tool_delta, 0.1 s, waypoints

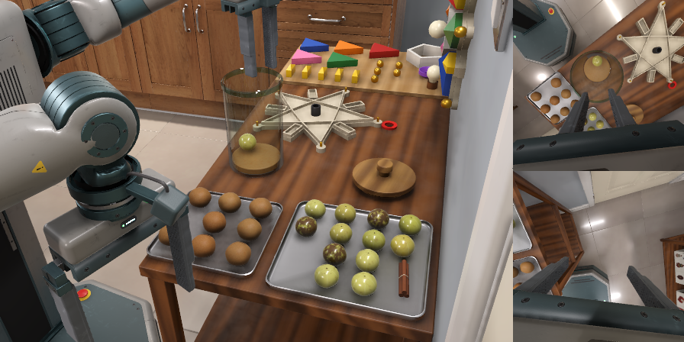R -159 470 402, 0 100 0, -67 0 -74, 128. L -10 393 939, 2 100 -1, 73 -1 69, 43. Base. Camera 636, -3 56 83, 100 5 0

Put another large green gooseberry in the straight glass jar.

R500501500500500499500 L409491517497493466504 B500500500
